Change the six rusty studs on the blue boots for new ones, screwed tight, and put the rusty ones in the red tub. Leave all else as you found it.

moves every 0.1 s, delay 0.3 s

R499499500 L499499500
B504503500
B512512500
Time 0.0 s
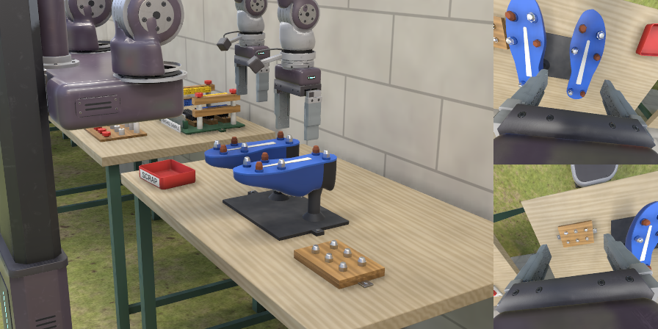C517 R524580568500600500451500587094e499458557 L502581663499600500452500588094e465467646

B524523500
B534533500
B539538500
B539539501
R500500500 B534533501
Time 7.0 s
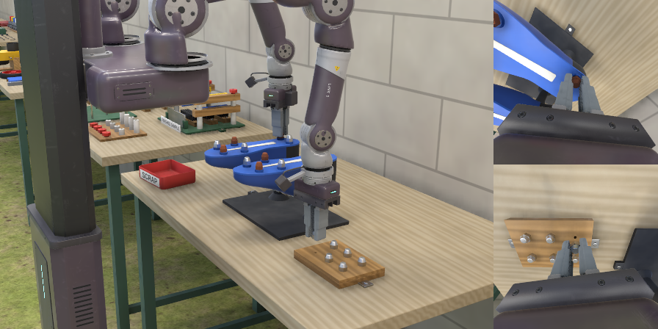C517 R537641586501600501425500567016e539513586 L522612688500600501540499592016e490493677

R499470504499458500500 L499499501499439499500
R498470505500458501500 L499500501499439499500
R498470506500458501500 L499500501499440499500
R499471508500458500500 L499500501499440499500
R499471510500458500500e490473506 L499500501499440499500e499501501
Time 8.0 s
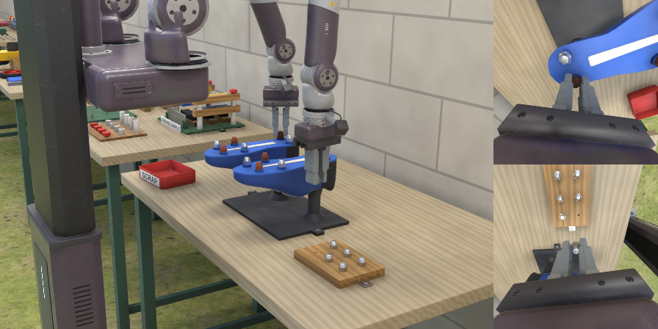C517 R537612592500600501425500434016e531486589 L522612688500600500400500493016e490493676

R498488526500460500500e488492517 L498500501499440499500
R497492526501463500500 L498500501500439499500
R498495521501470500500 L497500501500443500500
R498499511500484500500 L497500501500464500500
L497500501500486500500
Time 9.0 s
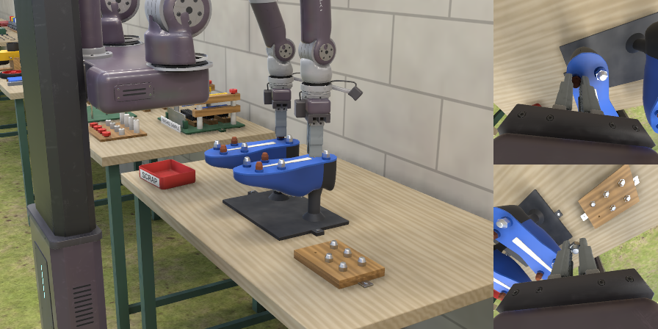C517 R537603607500600500508500400016e524476600 L522612688500600500500500400016e490493676

hold
L499499500500500500500
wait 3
R499499500 L499499500500500500510
L499499500500500500509
hold
L498499500500516500500
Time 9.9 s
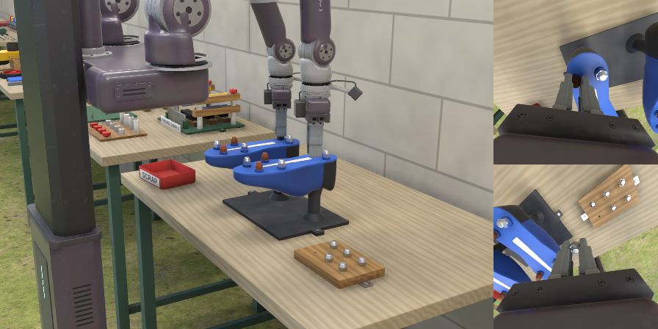C517 R537603607500600500508500400016e524476600 L522612688500600500501500400021e490493676

L498500500500539500500
L498500500501555500500
L499500500501560500500
L499499500501561500500
L499499500500561500500
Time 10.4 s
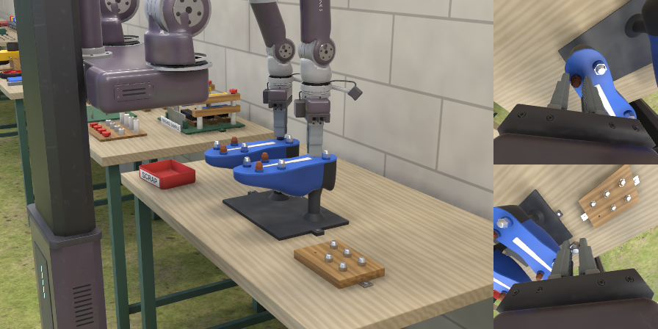C517 R537603607500600500508500400016e524476600 L522612688500600500466500406025e490493676

L499499500500561500500
L499499500501560501500
L499499500501560500500
L499499499500561500500
L498499499500561500500
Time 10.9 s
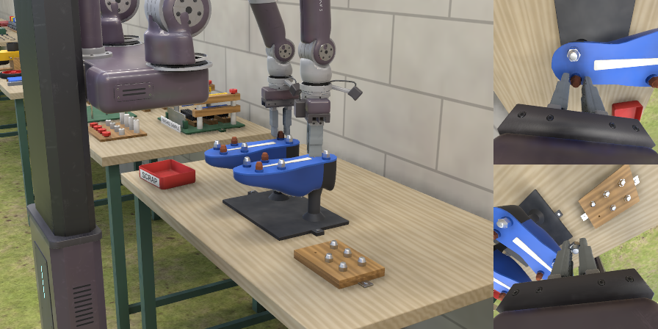C517 R537603607500600500508500400016e524476600 L522612688500600500401500487025e490494677

L499499500501561501500
L499499500501561500500
L499499500501560500500
L498499500501560500500
L499499499501561500500
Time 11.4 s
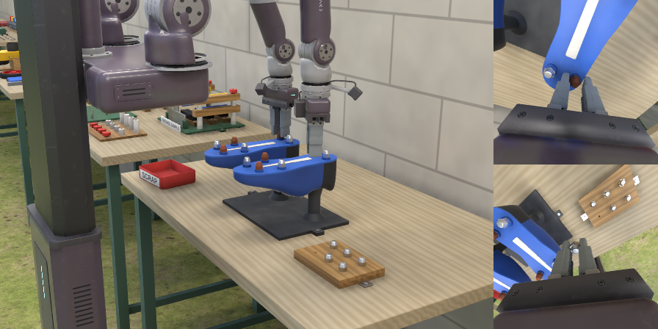C517 R537603607500600500508500400016e524476600 L522612688500600500443500582025e490494676

L499499499501561501500
L499499500501561501500
L499499500500561500500
L499499500500561500500
L499499500501560500500
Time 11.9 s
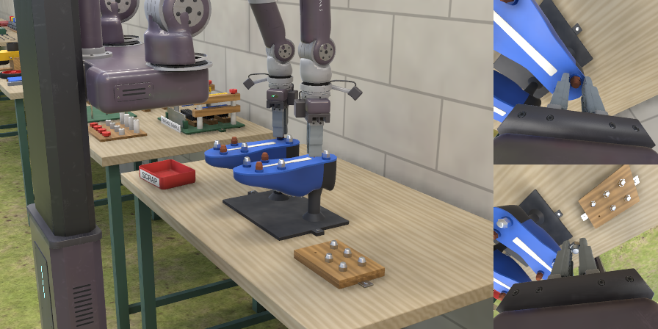C517 R537603607500600500508500400016e524476600 L522612688500600501546500589025e489494676

L499499500501560500500
L499499500501561500500
L499499500501561500475
L499499499500545500500
L499499499500522500500
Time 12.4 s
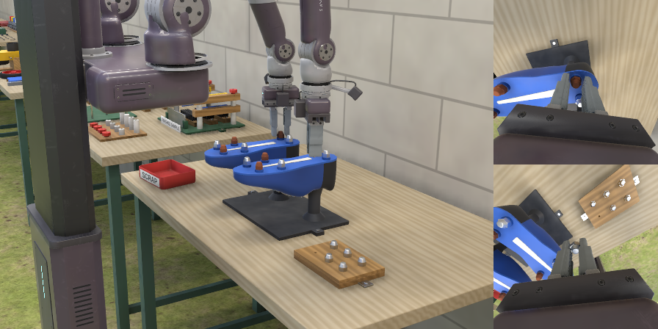C517 R537603607500600500508500400016e524476600 L522612688500600500600500500025e489494676

hold
hold
L498500499500485500500
L498500499499461500500
L498500499499445500500
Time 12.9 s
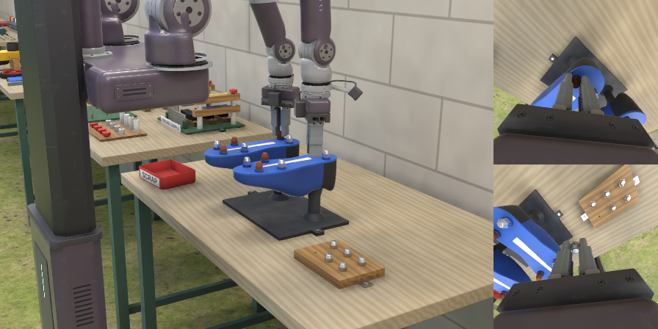C517 R537603607500600500508500400016e524476600 L522612688500600500587500450016e489494676

L498500499499440500500
L499500499499439500500
L499500499499439500500
L499500499499439499500
L499500500499439499500
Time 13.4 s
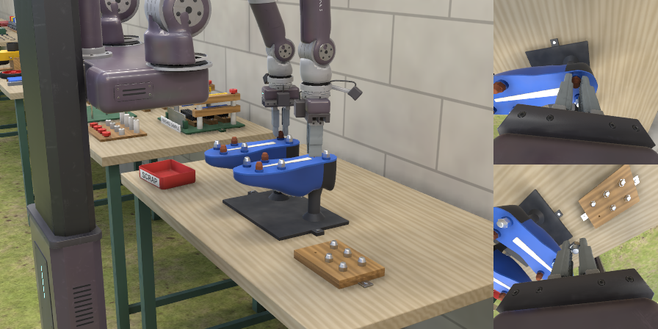C517 R537603607500600500508500400016e524476600 L522612688500600501596500526016e489494676

L499500500499439499500
L500500500499439500500
L500500500499439500500
L500500500499440499500
L500500500500440499500
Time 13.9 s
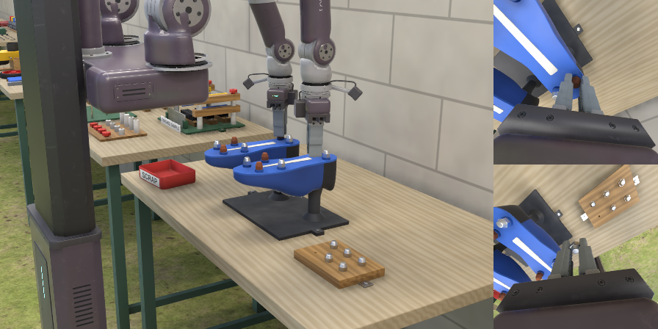C517 R537603607500600500508500400016e524476600 L522612688500600501521499598016e489494676

L500500501499439499500
L500500501499439499500
L499500501500439499500
L499500501500439499500
L499500501500439499500
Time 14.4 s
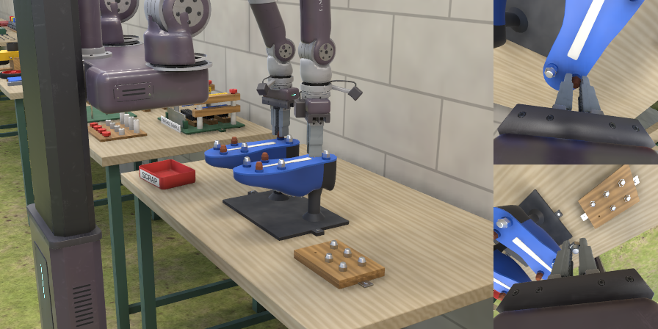C517 R537603607500600500508500400016e524476600 L522612688500600500423500564016e489494676

Re499500500 L499500501499439499500e503499502
L499500501499439499500
L498500502500439499500
L498500501500439499500
L498500501500439499500
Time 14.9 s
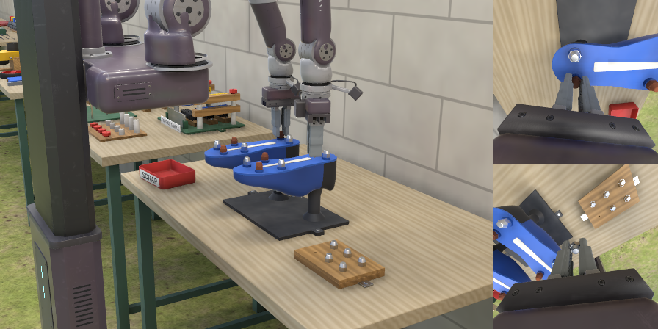C517 R537603607500600500508500400016e524476600 L522612688500600500408500461016e490494676

L498500501500440500500
L498500501500454500500
L498500501500477500500
hold
hold
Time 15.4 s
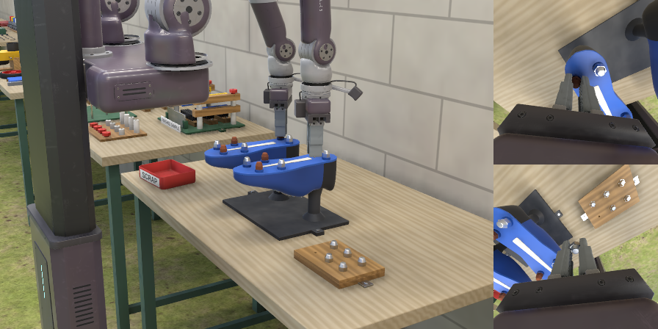C517 R537603607500600500508500400016e524476600 L523612688500600500490500401016e490493676

L497500500500501500510
L497500500500501500509
hold
hold
L500499500500506500500
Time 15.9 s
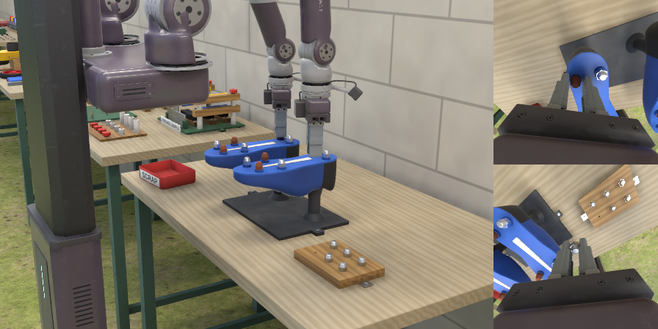C517 R537603607500600500508500400016e524476600 L522612688500600500501500400026e490493676

L500499500500526500500
L499499500500548500500
L499499500501559500500
L499499500501561500500
L499499499500560500500
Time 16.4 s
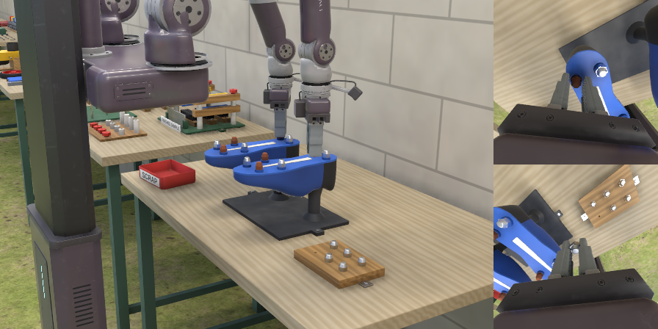C517 R537603607500600500508500400016e524476600 L522612688500600500476500403025e490494676

L499499499500560500500
L499500500501561500500
L499500500501561500500
L499499500501561501500
L499498500500560501500
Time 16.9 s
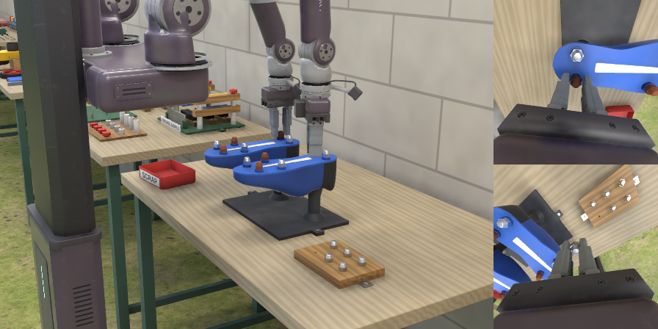C517 R537603607500600500508500400016e524476600 L522612688500600500403500476025e490494676

L499499500500560500500
L499499500500561500500
L498499500501561500500
L499499500501561500500
L499499499501561500500
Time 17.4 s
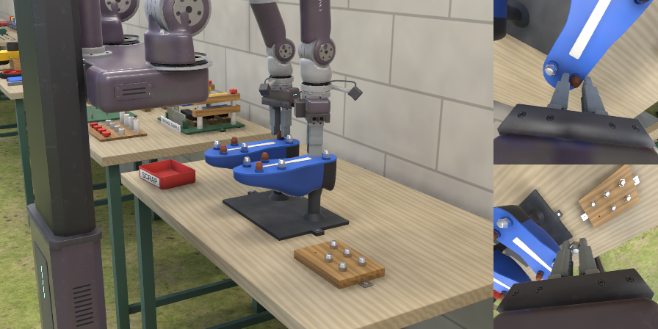C517 R537603607500600500508500400016e524476600 L522612688500600500434500575025e489494676

L499499499501561500500
L499499500501561500500
L499500500501561501500
L499499500501560501500
L499499500500560500500
